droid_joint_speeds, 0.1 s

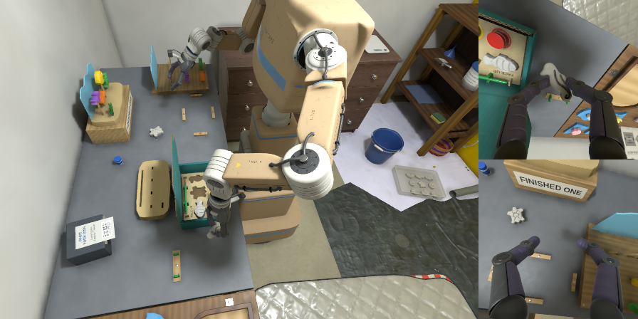R joints 10 14 -25 116 -12 -85 122, 443 -197 169, 59 1 -81, 13 -99 9, 60, tips 0 -39 146, 0 38 147. L joints 68 69 -94 101 -66 -22 53, 326 480 108, 10 14 -98, -40 91 9, 23, tips 0 19 146, 0 -20 146. Torso joints 629. Base. Camera 361 814 926, -15 -58 -80, -98 17 7

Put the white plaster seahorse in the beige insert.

[0.00, 0.00, 0.00, 0.00, 0.00, 0.00, 0.00, 0.52, 0.000, 0.000, 0.000, 0.000, 0.000, 0.000, -0.12, -0.08, 0.26, 0.20, 0.03, 0.06, 1.25, 0.94, 0.000, 0.000, 0.000, 0.000, 0.000, 0.000, 0.001, 0.000, 0.000, 0.00]
